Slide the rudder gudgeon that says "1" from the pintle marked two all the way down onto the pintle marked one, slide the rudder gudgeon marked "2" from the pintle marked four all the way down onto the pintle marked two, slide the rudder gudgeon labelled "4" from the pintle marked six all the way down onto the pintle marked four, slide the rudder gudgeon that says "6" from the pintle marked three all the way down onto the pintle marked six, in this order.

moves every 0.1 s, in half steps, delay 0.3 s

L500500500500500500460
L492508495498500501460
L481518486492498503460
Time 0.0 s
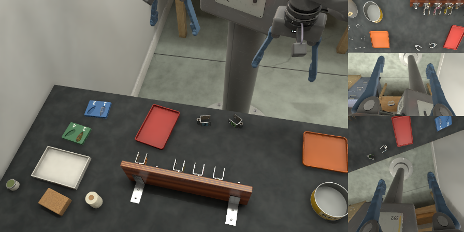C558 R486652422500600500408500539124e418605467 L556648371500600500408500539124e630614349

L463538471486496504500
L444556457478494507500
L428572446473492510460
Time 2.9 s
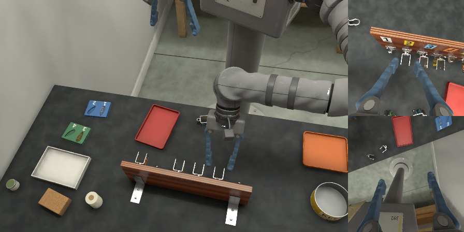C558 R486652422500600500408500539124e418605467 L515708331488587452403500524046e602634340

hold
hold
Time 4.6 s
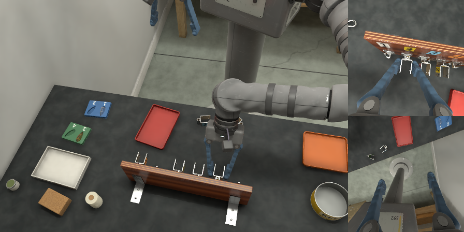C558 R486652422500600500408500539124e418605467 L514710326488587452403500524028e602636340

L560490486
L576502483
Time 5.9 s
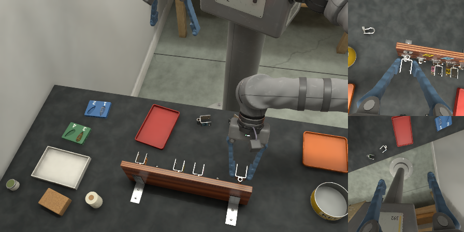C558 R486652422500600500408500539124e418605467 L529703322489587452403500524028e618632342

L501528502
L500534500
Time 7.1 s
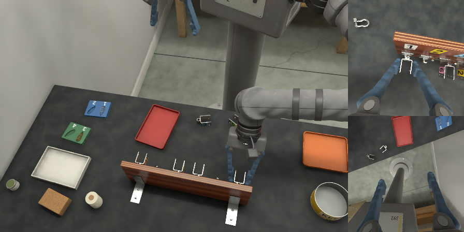C558 R486652422500600500408500539124e418605467 L529716323489587452403500524029e617639342

L500504500502500499517
hold
L500502500
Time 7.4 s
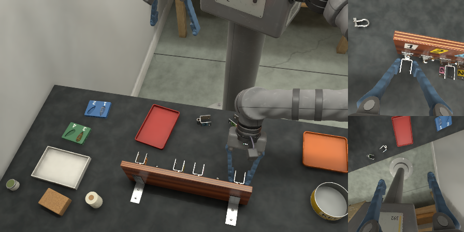C558 R486652422500600500408500539124e418605467 L529716323488587452403500524028e617639342

L500498500
L500492500
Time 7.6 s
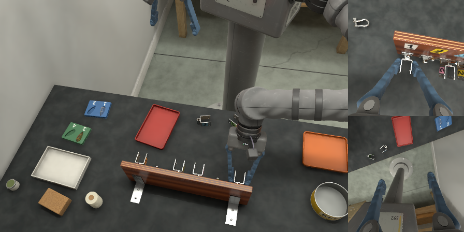C558 R486652422500600500408500539124e418605467 L529716323489587452403500524030e617639342

L501488502
L503482508
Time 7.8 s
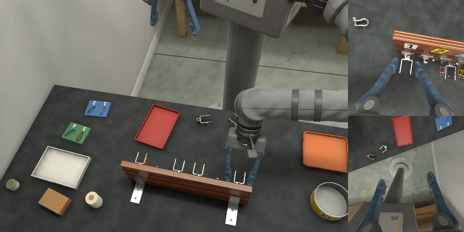C558 R486652422500600500408500539124e418605467 L529717323489587452403500524046e617639342

L506472520
L506448536
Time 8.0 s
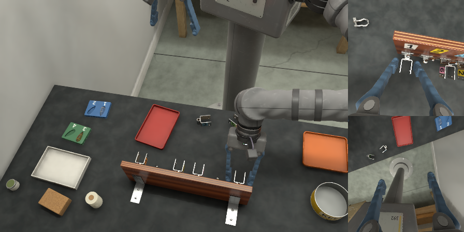C558 R486652422500600500408500539124e418605467 L529716323489587452403500524046e617639342

L500426549e501470502
L466430552e462470493
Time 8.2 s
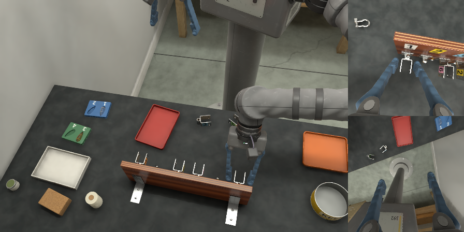C558 R486652422500600500408500539124e418605467 L529715323489587452403500524046e617638342

L427450549500500500500
L388476540
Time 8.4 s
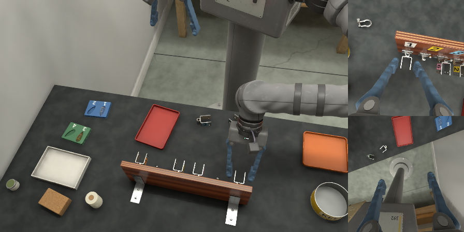C558 R486652422500600500408500539124e418605467 L530711326489587452403500524046e617637342

L370494534e352482487
L362504533e344480497
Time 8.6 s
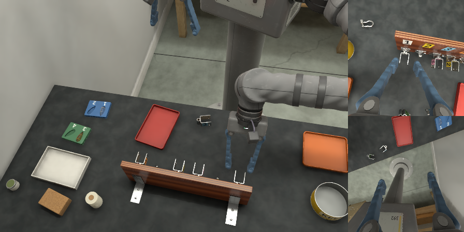C558 R486652422500600500408500539124e418605467 L528705330488587452403500524046e617634342

L360508529498500501500e346474507
L364510529e354474516
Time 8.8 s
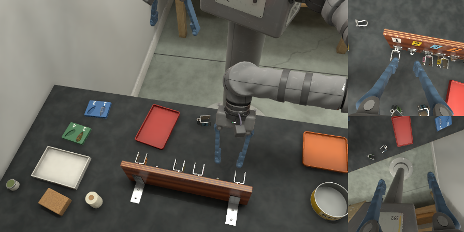C558 R486652422500600500408500539124e418604467 L519703333488587452403500524046e608633341

L374508525
L400508521
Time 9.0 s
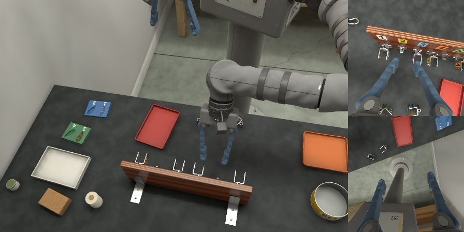C558 R486652422500600500408500539124e418604467 L508703335489587452403501523046e596631340

L424504515
L456504509
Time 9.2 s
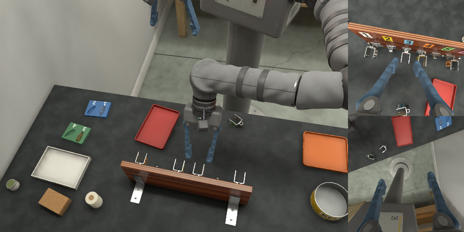C558 R486652422500600500408500539124e418604467 L498704338489587452403501523046e584629341

hold
L492500503
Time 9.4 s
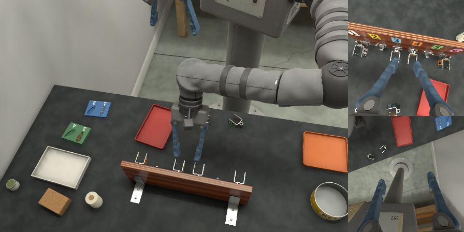C558 R486652422500600500408500539124e418604467 L490705339489587452403501523046e575628343

hold
hold
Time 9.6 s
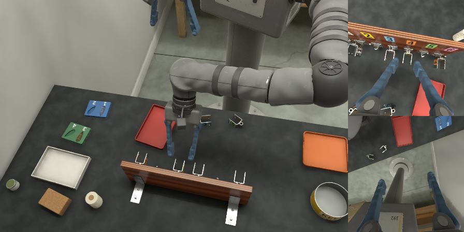C558 R486652422500600500408500539124e418604467 L486705340489587452403500523046e570628344

hold
L497514492
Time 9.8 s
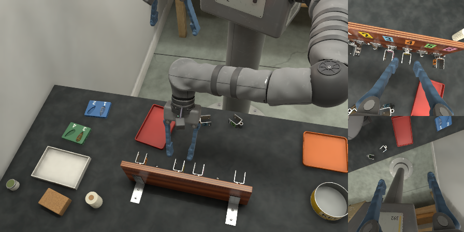C558 R486652422500600500408500539124e418604467 L486705340488587452403500523046e569629344

L495528482
L493544474e496520500
L492552469e491516501
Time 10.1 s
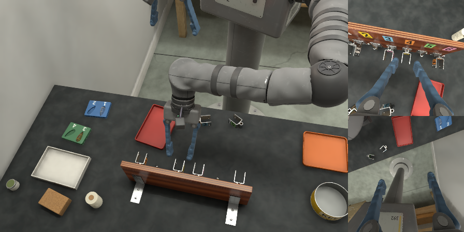C558 R486652422500600500408500539124e418605467 L486705340488587452403500524046e570629344

L494550471
L494542475
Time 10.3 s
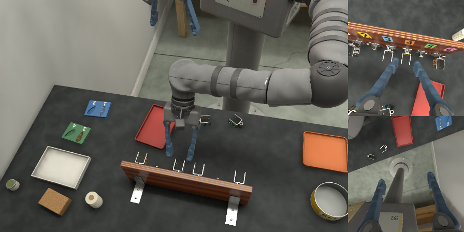C558 R486652422500600500408500539124e418605467 L485706339488587452403500524046e569630344

L497528483
hold
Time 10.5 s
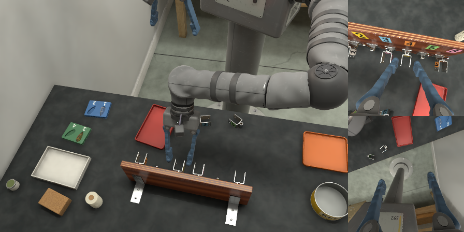C558 R486652422500600500408500539124e418605467 L485710337488587452403500524046e569631344

hold
L501500497500500500460
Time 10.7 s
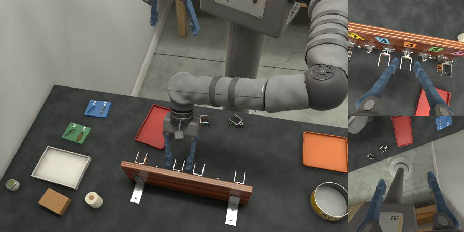C558 R486652422500600500408500539124e418605467 L484714335489587452403500523046e568632344

L502500499500500500460
L500500500500500500460
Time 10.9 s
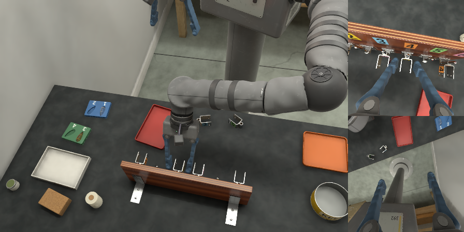C558 R486652422500600500408500539124e418605467 L484716334488587452403500524046e568633344

L500500500
L500500500500500500470
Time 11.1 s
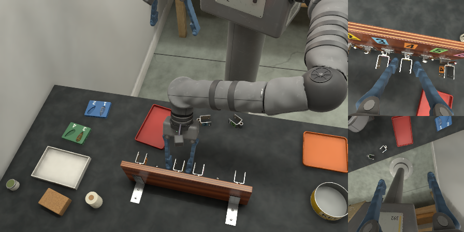C558 R486652422500600500408500539124e418605467 L484716334488587452403500524046e568633344

hold
L500498500
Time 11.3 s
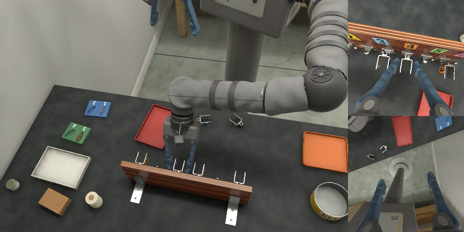C558 R486652422500600500408500539124e418605467 L484716334488587452403500524029e568633344

L500486500
L500470500
L500446500
